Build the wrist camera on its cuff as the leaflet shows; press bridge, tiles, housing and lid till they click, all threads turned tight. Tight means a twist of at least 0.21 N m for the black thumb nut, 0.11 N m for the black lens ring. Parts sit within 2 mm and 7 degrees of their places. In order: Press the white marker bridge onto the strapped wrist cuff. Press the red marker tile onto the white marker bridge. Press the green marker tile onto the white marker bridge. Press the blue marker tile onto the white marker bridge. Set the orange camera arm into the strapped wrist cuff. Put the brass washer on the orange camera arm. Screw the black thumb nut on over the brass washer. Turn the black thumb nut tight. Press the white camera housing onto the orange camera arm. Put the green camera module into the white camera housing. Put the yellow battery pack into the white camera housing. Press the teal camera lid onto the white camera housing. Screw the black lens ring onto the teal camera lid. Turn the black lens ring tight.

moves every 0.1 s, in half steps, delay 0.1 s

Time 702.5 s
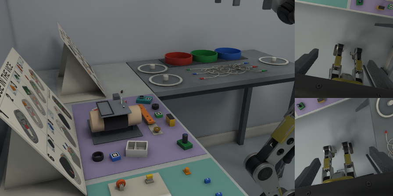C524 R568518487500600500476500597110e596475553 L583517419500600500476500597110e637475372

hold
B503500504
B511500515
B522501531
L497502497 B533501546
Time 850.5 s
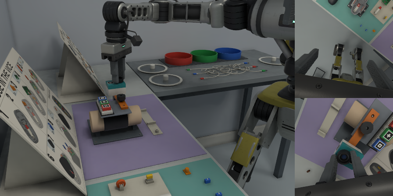C524 R479576463500600500448500415030e516527524 L574517361500600500433500574110e644474346

R500504500500580500500e497494501
R500502500500546500505
R500502500500518500500
R499500502500504500500
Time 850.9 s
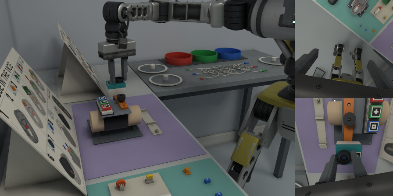C524 R479576463500600500414500448031e516527524 L574517361500600500433500574110e644474346

hold
hold
hold
R500500500500500500490
hold
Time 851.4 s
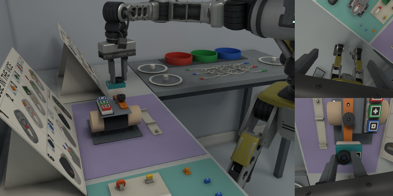C524 R479576463500600500414500448030e516527525 L574517361500600500433500574110e644474346

R501498498
R500496500
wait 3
R500494500
R500492500
hold
hold
R500494500500500500506
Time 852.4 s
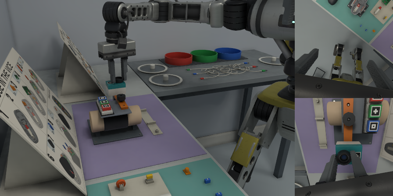C524 R479576463500600500414500448030e516527524 L574517361500600500433500574110e644474346

R500498500500504500500
R500498500500522500500
R500498500500538500500
R500498500500528500500
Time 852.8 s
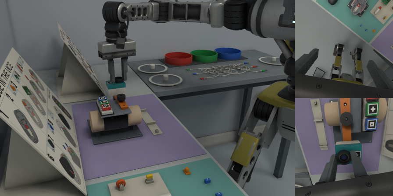C524 R478576463500600500408500461030e516527524 L574516361500600500433500574110e644474346

R501500498500510500500
R501500498500502500500
hold
R501500498500502500492
R500498500500500500500
R500496500
R500494500
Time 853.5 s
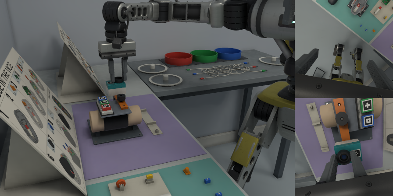C524 R478576463500600500406500465030e515527524 L574517361500600500433500574110e644474346

R501492498
hold
hold
R500492500500500500510
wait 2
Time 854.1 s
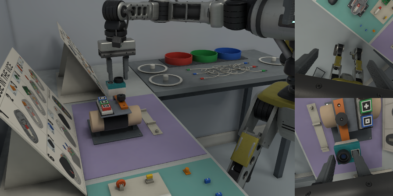C524 R478574463500600500406500465039e515527524 L574516361500600500433500574110e644474346

R500502500
R500494500
R500480500
R500462500500500500531
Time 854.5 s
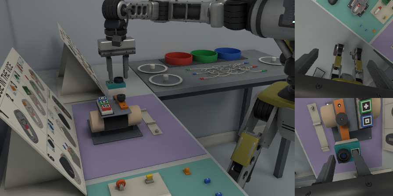C524 R478573463500600500406500465039e515526524 L574517361500600500433500574110e644474346

R500444500
R500432500
R500430500
R500438500
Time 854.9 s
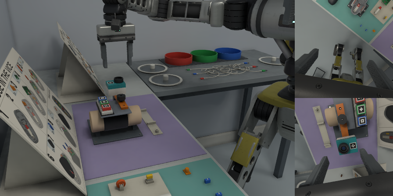C524 R478559463500600500406500465070e514525522 L574517361500600500433500574110e644474346

R500452500
R500470500
hold
hold
